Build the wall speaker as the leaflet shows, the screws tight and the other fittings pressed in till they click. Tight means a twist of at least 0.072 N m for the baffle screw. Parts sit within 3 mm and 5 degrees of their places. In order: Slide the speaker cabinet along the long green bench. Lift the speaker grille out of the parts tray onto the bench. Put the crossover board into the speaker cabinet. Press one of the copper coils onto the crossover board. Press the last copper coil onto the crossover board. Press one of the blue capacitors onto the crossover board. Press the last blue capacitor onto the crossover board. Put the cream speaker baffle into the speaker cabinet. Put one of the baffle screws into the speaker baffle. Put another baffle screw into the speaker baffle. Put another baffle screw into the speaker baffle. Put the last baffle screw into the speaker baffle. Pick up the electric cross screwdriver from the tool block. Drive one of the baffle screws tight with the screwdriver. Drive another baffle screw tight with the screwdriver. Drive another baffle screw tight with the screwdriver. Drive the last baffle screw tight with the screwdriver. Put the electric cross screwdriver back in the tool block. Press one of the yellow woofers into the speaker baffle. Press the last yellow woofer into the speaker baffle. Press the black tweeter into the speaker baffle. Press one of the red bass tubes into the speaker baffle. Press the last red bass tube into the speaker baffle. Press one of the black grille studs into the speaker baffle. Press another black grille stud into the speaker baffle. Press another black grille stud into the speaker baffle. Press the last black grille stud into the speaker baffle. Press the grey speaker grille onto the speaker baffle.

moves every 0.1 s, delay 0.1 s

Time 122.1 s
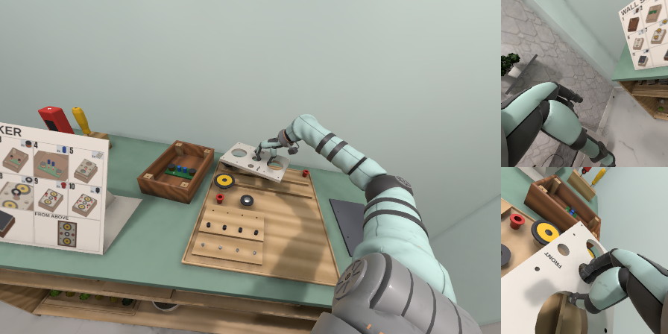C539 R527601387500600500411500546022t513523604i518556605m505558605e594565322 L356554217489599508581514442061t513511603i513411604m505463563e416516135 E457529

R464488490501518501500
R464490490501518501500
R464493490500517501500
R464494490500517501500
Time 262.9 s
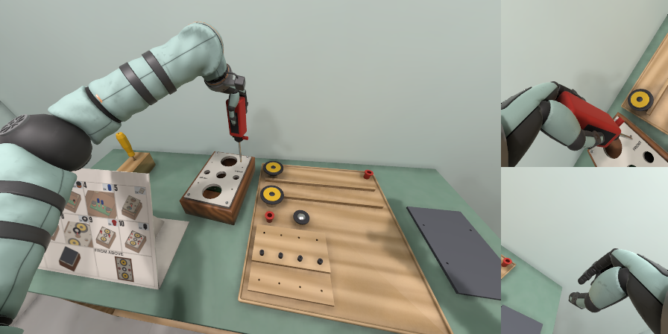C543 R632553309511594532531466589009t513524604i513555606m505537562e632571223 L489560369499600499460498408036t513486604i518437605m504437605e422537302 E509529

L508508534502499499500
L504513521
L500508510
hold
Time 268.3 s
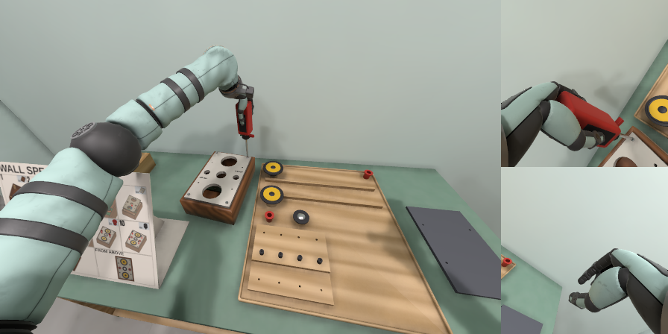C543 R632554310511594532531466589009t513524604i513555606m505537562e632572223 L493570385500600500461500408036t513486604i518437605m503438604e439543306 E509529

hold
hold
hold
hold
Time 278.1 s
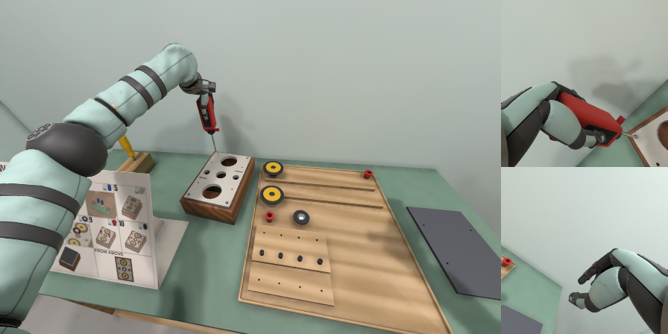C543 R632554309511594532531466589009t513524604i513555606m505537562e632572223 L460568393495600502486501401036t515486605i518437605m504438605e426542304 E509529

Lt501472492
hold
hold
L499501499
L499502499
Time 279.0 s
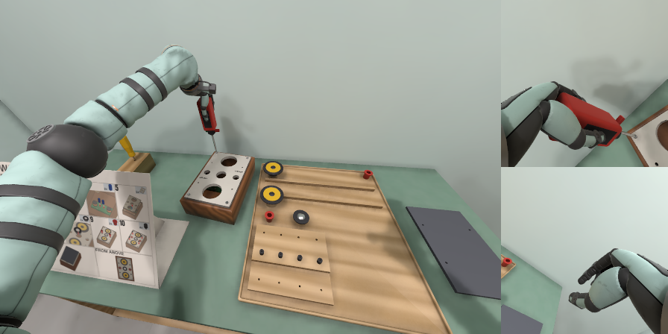C543 R632554310511594532531466589009t513524604i513555606m505537562e632572223 L460569393496600503487502401036t514486605i518437605m504438605e425542305 E509529

L499503499t500473492i500517496
hold
L498503499
hold
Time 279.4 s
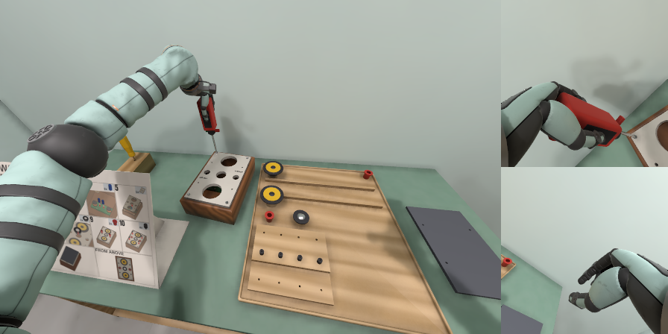C543 R632554310511594532531466589009t513524604i513555606m505537562e631572223 L460569393496600502487502401036t514486605i518437605m504438605e425542304 E509529

L498503499
hold
hold
hold
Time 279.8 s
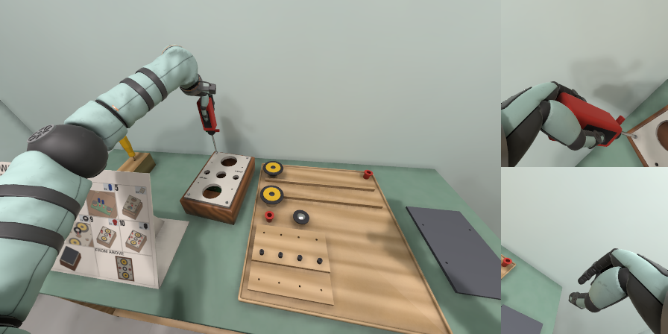C543 R632554310511594532531466589009t513524604i513555606m505537562e632572223 L460569393496600502487502401036t514486605i518437605m504438605e425542304 E509529

hold
L498503499
hold
hold
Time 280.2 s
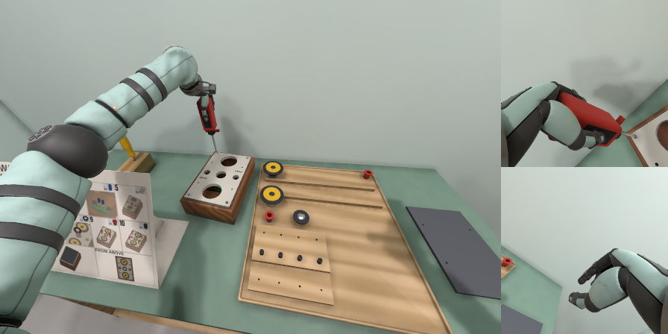C543 R632554310511594532531466589009t513524604i513555606m505537562e632572223 L460569393496600502487502401036t514486605i518437605m504438605e425542304 E509529

L499503499
hold
L498503499
hold
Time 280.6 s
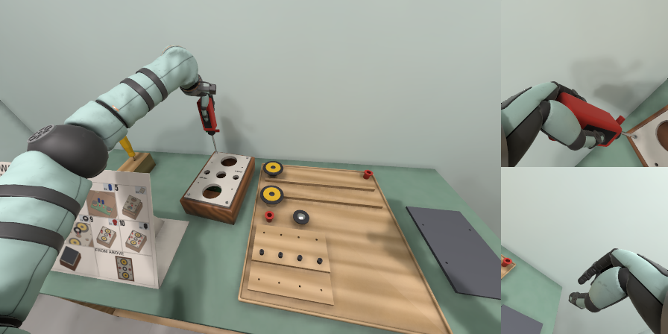C543 R632554310511594532531466589009t513524604i513555606m505537562e632572223 L460569393496600502487502401036t514486605i518437605m504438605e425542304 E509529

hold
hold
hold
L499503499
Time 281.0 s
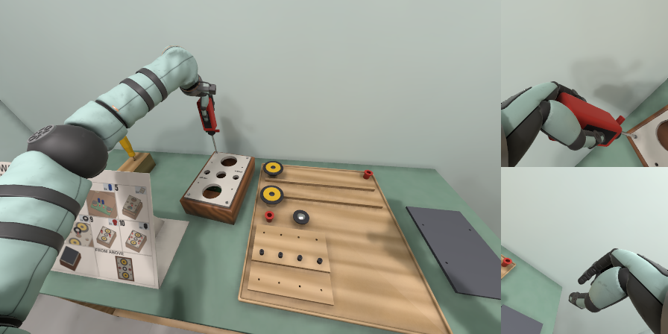C543 R632554310511594532531466589009t513524604i513555606m505537562e632572223 L460569393496600502487502401036t514486605i518437605m504438605e425543304 E509529

hold
L498503499
hold
hold
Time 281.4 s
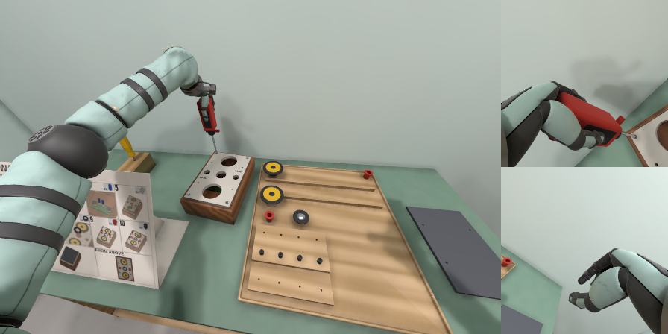C543 R632554310511594532531466589009t513524604i513555606m505537562e632572223 L460569393496600502487502401036t514486605i518437605m504438605e425543304 E509529

hold
L498504499
hold
hold
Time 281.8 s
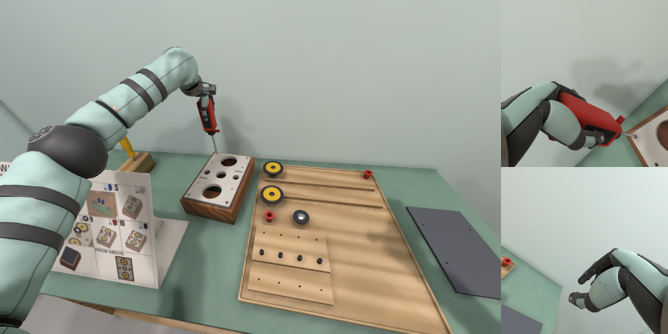C543 R632554310511594532531466589009t513524604i513555606m505537562e632572223 L460570393496600503487502401036t514486605i518437605m504438605e425543304 E509529

hold
hold
hold
hold
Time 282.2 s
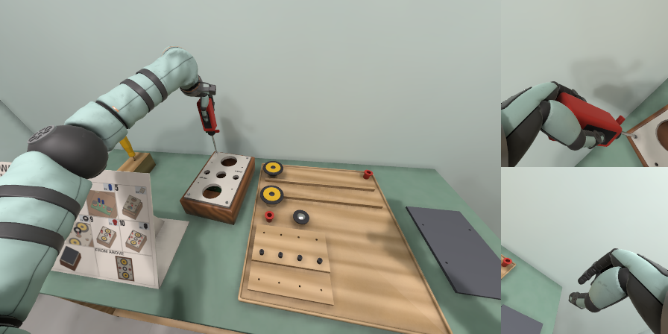C543 R632554310511594532531466589009t513524604i513555606m505537562e632572223 L460570393496600502487502401036t514486604i518437605m504438605e425543304 E509529

hold
hold
hold
hold
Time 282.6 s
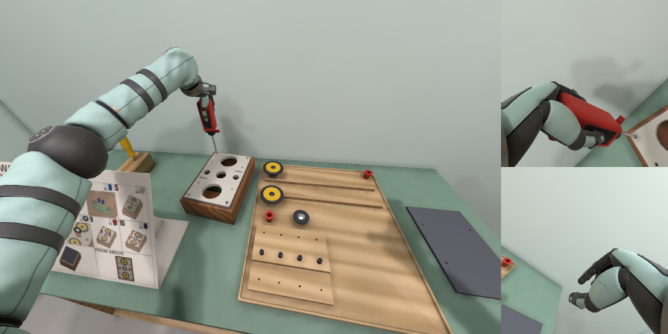C543 R632554310511594532531466589009t513524604i513555606m505537562e632572223 L460570393496600502487502401036t514486605i518437605m504438605e425543304 E509529

hold
L499504499
hold
hold
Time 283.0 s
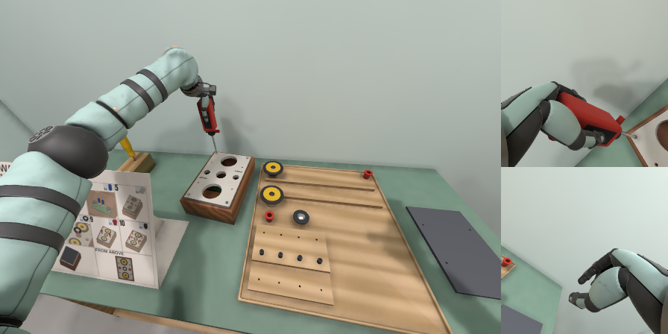C543 R632554310511594532531466589009t513524604i513555606m505537562e632572223 L460570393496600503487502401036t514486604i518437605m504438605e425543304 E509529

hold
hold
hold
hold
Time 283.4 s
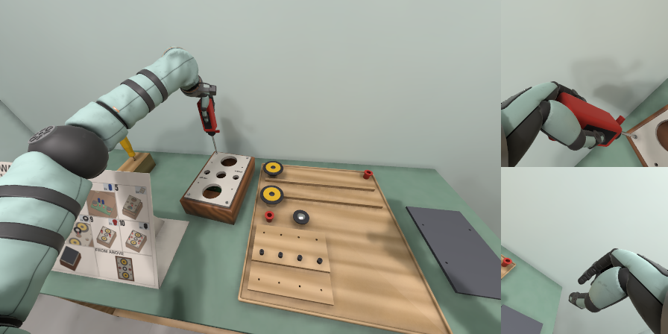C543 R632554310511594532531466589009t513524604i513555606m505537562e632572223 L460570393496600502487502401036t514486604i518437605m504438605e425543304 E509529

hold
hold
hold
hold
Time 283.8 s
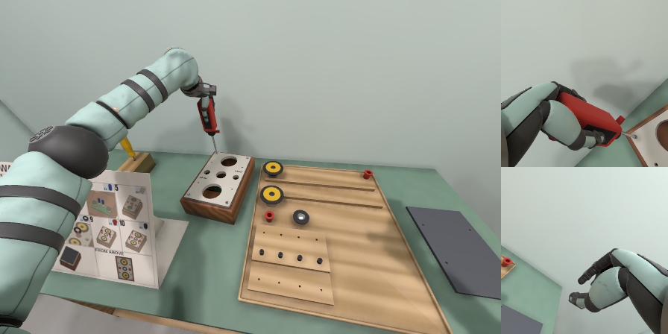C543 R632554310511594532531466589009t513524604i513555606m505537562e632572223 L460570393496600502487502401036t514486604i518437605m504438605e425543304 E509529

L498504499
hold
hold
hold
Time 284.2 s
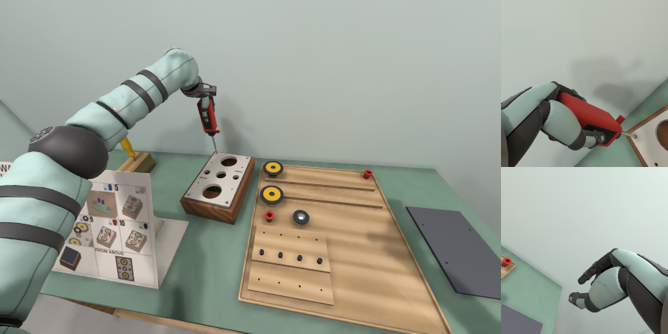C543 R632554310511594532531466589009t513524604i513555606m505537562e632572223 L460570393496600502487502401036t514486605i518437605m504438605e425543304 E509529

hold
Lt499473492m500512495
L499503498500501500500
hold
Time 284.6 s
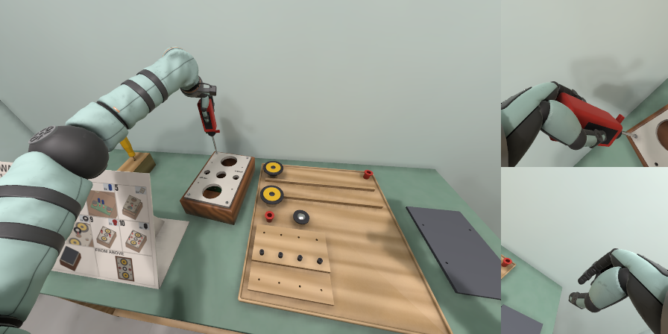C543 R632554310511594532531466589009t513524604i513555606m505537562e632572223 L460570393495600502487502401036t517486604i518437605m504439604e425543304 E509529

Lt494472492
hold
Lt489473493m501509497
L501501499
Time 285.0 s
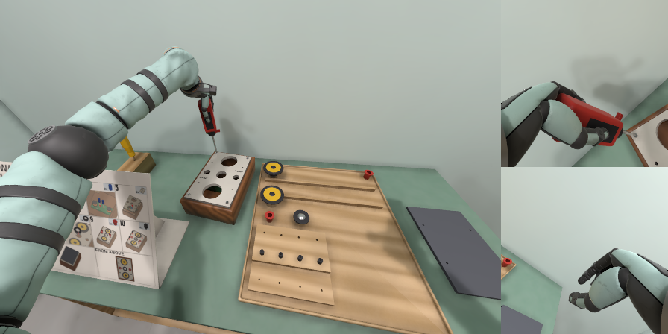C543 R632554310511594532531466589009t513524604i513555606m505537562e632572223 L460570393495600502488501401035t521486604i516437605m503441604e425543304 E509529

L500499499t487472492
hold
hold
L500499498500498499500t486472492i502518496
